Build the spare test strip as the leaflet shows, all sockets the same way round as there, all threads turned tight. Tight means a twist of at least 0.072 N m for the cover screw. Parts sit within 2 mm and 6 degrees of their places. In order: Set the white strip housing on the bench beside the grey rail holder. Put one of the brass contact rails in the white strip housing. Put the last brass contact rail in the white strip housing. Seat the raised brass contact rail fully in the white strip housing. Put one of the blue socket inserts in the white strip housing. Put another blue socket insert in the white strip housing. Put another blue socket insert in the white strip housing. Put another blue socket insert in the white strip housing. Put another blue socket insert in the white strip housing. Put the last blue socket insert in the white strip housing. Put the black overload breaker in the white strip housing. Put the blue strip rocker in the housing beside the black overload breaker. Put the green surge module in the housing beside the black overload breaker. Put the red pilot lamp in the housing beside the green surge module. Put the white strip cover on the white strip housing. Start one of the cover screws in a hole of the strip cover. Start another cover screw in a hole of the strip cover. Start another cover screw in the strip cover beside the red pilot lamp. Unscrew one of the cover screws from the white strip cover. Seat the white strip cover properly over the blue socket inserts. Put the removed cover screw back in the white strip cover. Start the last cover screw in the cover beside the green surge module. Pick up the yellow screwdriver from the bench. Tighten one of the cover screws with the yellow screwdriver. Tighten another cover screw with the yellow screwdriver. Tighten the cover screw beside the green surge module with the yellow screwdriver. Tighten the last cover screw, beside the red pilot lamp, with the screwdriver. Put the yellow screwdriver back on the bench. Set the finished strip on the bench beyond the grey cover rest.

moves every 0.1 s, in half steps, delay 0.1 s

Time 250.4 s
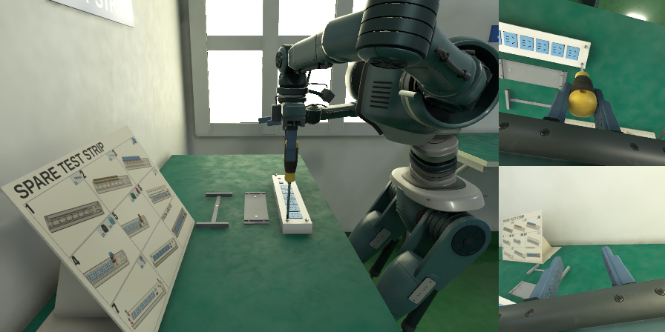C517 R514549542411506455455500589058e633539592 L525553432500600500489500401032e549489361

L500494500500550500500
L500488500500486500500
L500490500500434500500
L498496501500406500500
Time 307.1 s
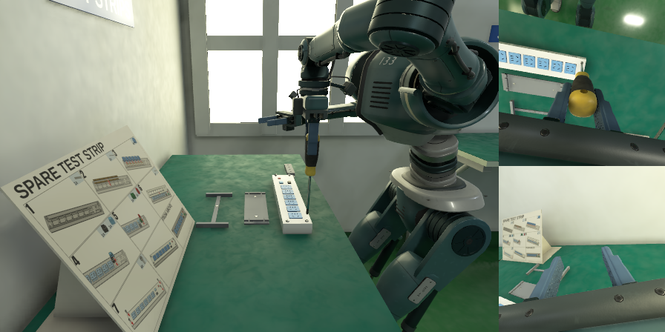C517 R514549542411506455455500589058e633539592 L537548432500600499499499400032e553484360

L494490526500428500500e488474526
L493496532500412500500e486470533
L491500536500400500500e484470537
L491500539500392500500e484470540
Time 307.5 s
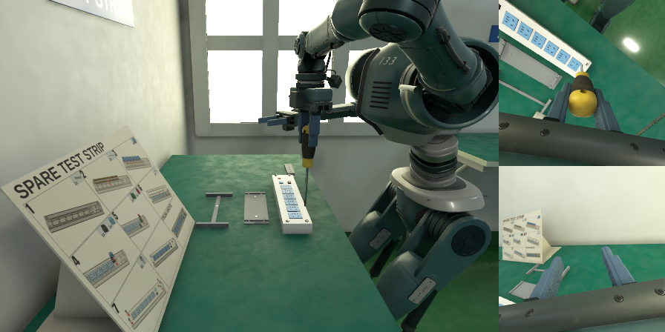C517 R514549542411506455455500589058e633539592 L536546438501600499547499412032e550479365

L491500539500390500500e487470540
L491498539501388502500e489468543
L491498539501388502500e492468543
L491500539500388500500e493468545
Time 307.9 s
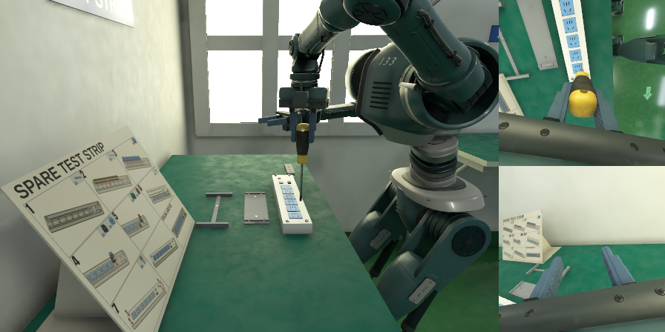C517 R514549542411506455455500589058e633539592 L534546446501600500597499474032e547472374

L491500539500388500500e496468548
L491498539500388500500e499466548
L491498539500388500500e501466551
L491500539500388500500e505466553
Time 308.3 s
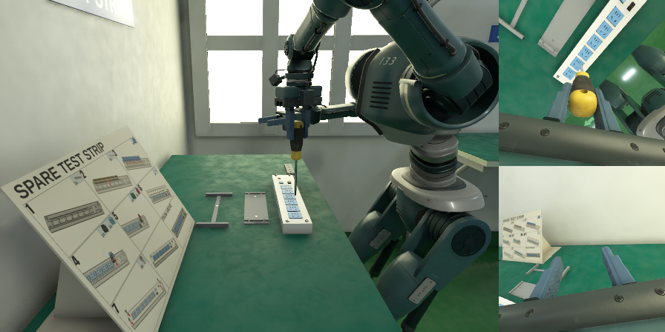C517 R514549542411506455455500589058e633539592 L532546455501600501584499555032e546465385

L491500539500388500500e508466556
L491500539500388500500e512466558
L491500539500390500500
L490498537500390500500
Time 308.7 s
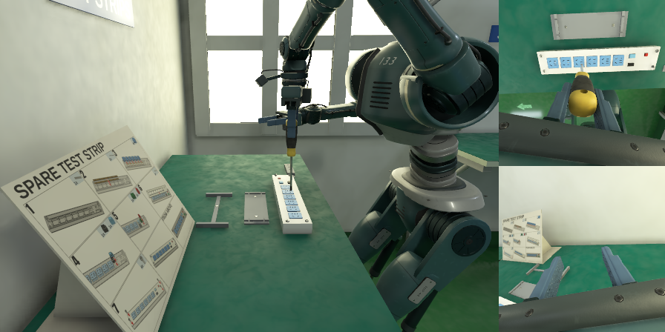C517 R514549542411506455455500589058e633539592 L530546463501600501515499599032e547458397

L491498536500394500500
L492500533500404500500
L493500529500422500500
L495500522500438500500
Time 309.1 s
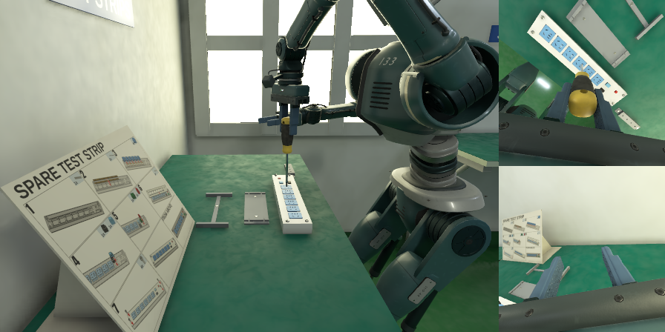C517 R514549542411506455455500589058e633539593 L528546471500600501441499581032e551452410

L496498514500456500500
L496498508500472500500
L498500504500486500500
hold
